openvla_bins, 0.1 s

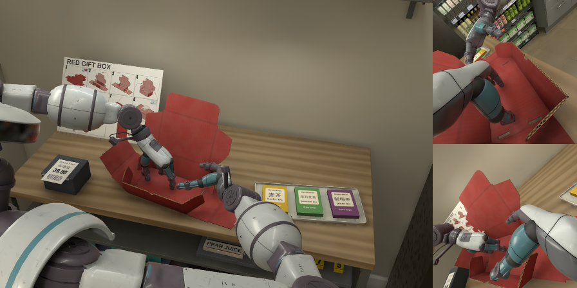R -76 106 1471, -89 0 46, 43 -33 84, 119, tips 21 -18 150, 30 133 151, 12 154 145. L -199 130 1577, -1 81 59, -90 -27 35, 52, tips 21 -8 153, 22 -108 155, 9 -54 93. Base. Camera 1057, 2 -81 -59

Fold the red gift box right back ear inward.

127 129 127 129 128 127 255 128 129 128 128 128 128 126 127 128 128 128 128 128 128 128 79 128 128 128 128 128 128 128 128 128 128 128 128
